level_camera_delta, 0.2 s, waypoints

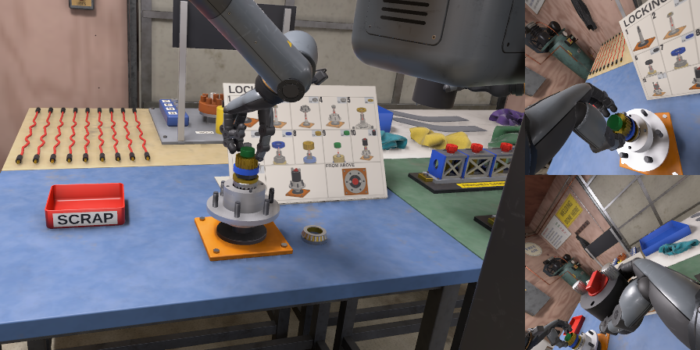R 378 159 1032, -95 26 -15, -16 0 99, 77, tips 10 1 123, 28 93 125, 6 95 125, -17 96 121. L -3 308 930, 0 100 0, 76 0 -65, 44, tips 17 -17 124, 26 -77 125, 6 -77 124, -13 -40 67. Base. Camera 505, 3 36 93, 100 -8 0

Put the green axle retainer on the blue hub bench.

R500498499500500500485t508543495i498476500m500486499r500493501 L500500499500500500490t500495500i499506499m500505500r500500500 B500500500
